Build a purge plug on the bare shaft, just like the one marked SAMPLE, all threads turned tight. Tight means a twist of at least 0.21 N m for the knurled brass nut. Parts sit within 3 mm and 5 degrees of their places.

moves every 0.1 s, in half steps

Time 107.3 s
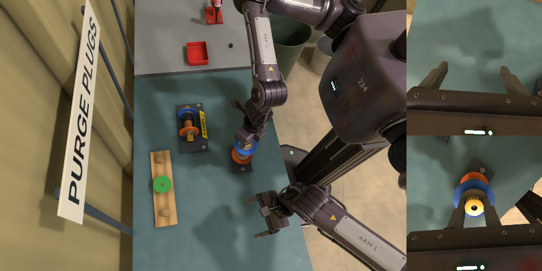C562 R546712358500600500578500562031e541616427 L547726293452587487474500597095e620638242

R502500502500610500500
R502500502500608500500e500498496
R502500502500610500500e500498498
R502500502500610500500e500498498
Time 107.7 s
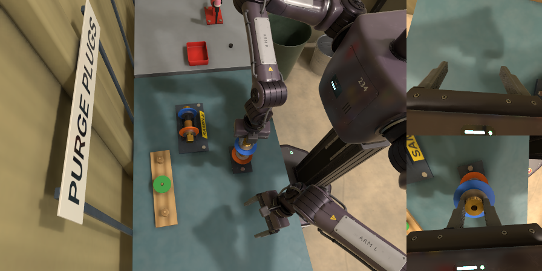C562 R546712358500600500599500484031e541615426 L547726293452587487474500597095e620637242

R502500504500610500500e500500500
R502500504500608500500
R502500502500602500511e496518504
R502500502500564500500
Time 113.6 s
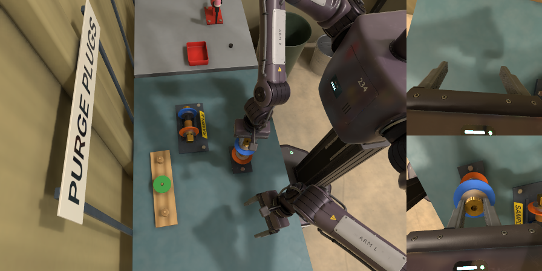C562 R546713358500600500401500515031e549598419 L547726293452587487474500597095e620638242

R502500502500610500500
R502500502500608500500
R502500502500608500500e487524509
R502500502500610500500
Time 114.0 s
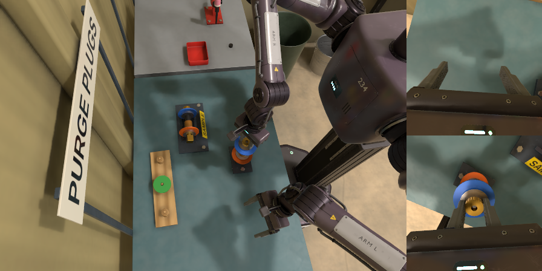C562 R546713358500600500444500583031e545604422 L547726293452587487474500597095e620638242

R502500502500610500500
R502500502500610500500
R502500502498610500500e489528511
R502500502498610500500
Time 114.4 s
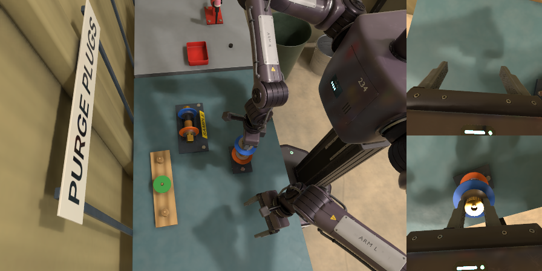C562 R546713358500600500524500597031e542610425 L547726293452587487474500597095e620638242

R502500502500610500500
R502500502500610500500
R502500502500610500500e496516504
R502500502500606500500e500498500
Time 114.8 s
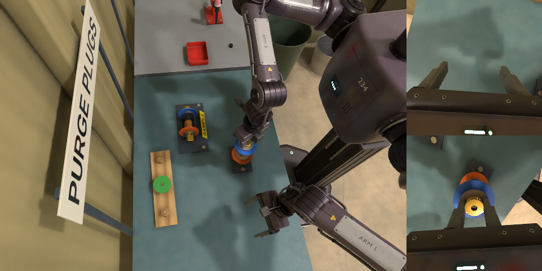C562 R546713358500600500588500548031e541616427 L547726293452587487474500597095e620638242

R502500502500592500500
R502498502500572500500e498508502
R502498502498540500500
R502498502500514500500
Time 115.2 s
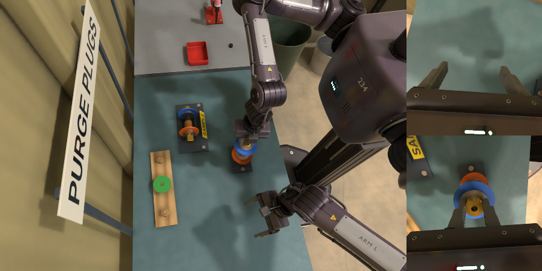C562 R546713358500600500600500497029e541617427 L547726293452587487474500597095e620638242

hold
hold
R502498502500530500500e502488496
R502500502500562500500e502488496
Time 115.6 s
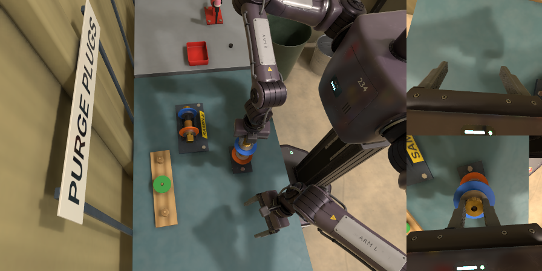C562 R546713358500600500599500487029e541616427 L547726293452587487474500597095e620638242

R502500502500572500500
R502500502500572500500
R502500502500572500500e496514502
R502500502500568500500e503490494
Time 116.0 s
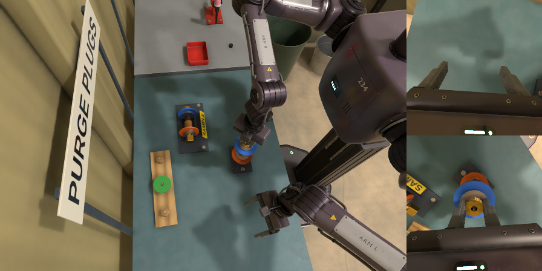C562 R546713358500600500578500438029e540617427 L547726293452587487474500597095e620638242

R502500502500544500500
hold
hold
hold
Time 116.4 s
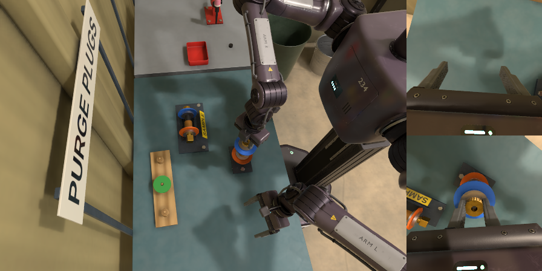C562 R546713358500600500566500425029e541616427 L547726293452587487474500597095e620638242

R500500502500528500500
R500500502500548500500
R500500502500536500500
hold
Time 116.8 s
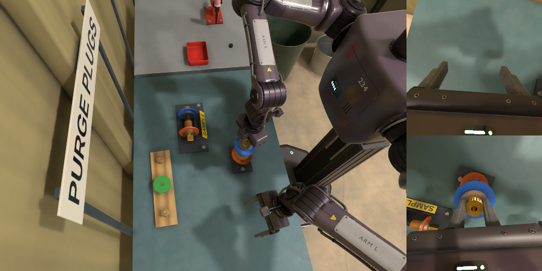C562 R546713358501600500548500412029e540618427 L547726293452587487474500597095e620638242

hold
R500500502500502502521
hold
hold
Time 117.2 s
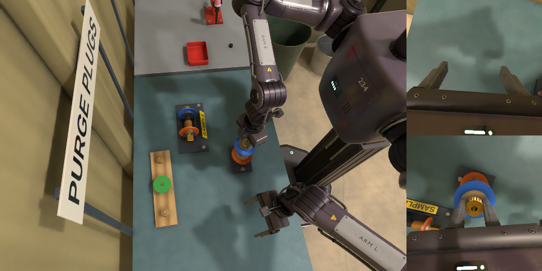C562 R546713358500600500547500412029e540618427 L547726293452587487474500597095e620638242

hold
hold
hold
R504498502
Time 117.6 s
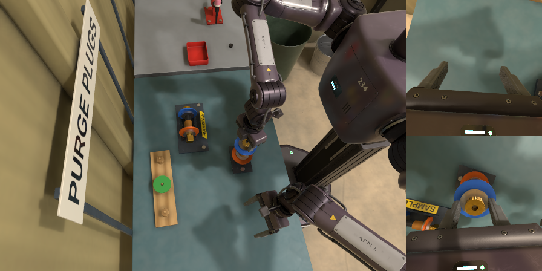C562 R545713358500600500546500411050e540618427 L547726293452587487474500597095e620638242

hold
R504496502
R502484502e502490502
R502468502e506478505
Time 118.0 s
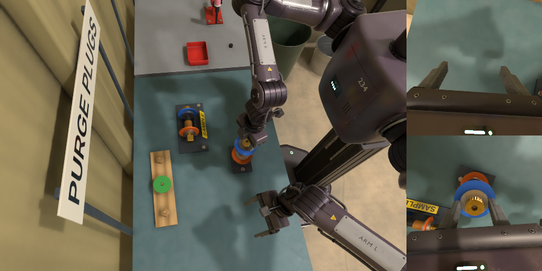C562 R546712358500600500546500411050e541617427 L547726293452587487474500597095e620638242

R503444506e511462511
R504426517e520440522
R507434543e521446545
R511454568e518468568
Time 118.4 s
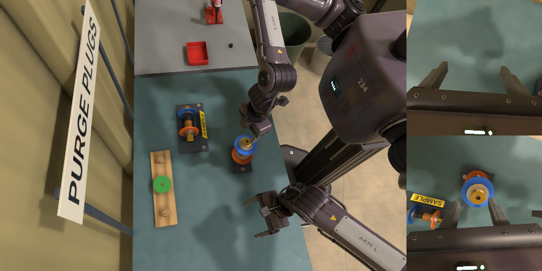C562 R546698362499600500546500411050e544606433 L547726293452587487474500597095e620638242

R512474586e525472581
R514486590e531472582
R512492570e525484563
R507494543e514496538
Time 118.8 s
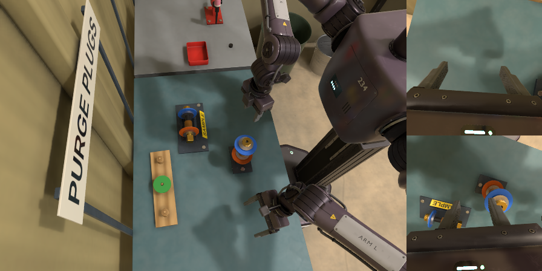C562 R549694380499600500546500411050e550601450 L547725294452587487474500597095e620638242

R504498519e504500517
hold
R502500502
hold
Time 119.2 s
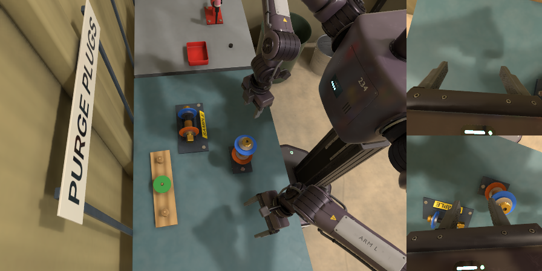C562 R549694382500600500546500411050e551601452 L547726293452587487474500597095e620638242

hold
hold
hold
hold
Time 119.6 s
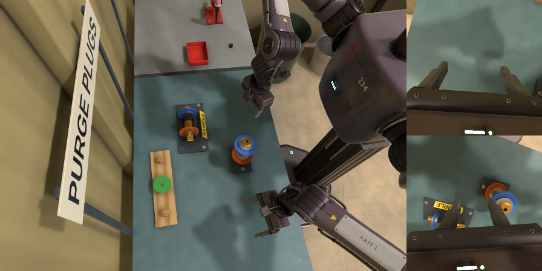C562 R549694382500600500546500411050e551601452 L547726293452587487474500597095e620638242

hold
hold
hold
hold
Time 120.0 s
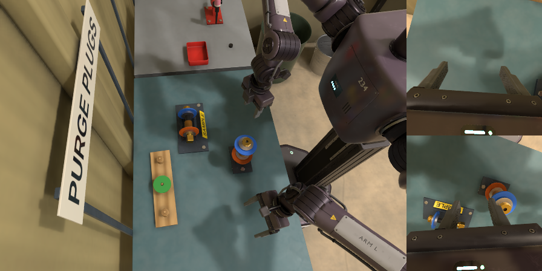C562 R549694382500600500546500411050e551601452 L547726293452587487474500597095e620638242

hold
hold
hold
hold
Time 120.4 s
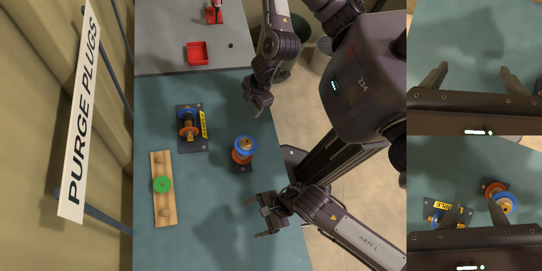C562 R549694382500600500546500411050e551601452 L547726293452587487474500597095e620638242

done
